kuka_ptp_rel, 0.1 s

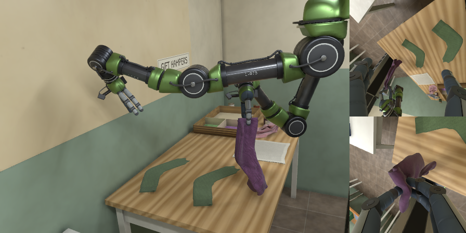R joints -29 13 132 69 -107 143, 327 97 1121, -16 39 -91, 35 -84 -42, 0, tips 0 -12 145, 12 5 147, -12 5 146. L joints 17 75 37 38 -108 150, 717 334 1217, -42 -22 -88, 76 -61 -21, 126, tips 0 75 145, 12 -74 146, -12 -74 146. Torso joints 653. Base. Camera 38 1169 1500, 49 -82 -29, -87 -48 -8

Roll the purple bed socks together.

R: PTP_REL {A1 -0.07, A2 0.19, A3 0.02, A4 0.01, A5 -0.20, A6 0.18}
R: GRIP(0.0)
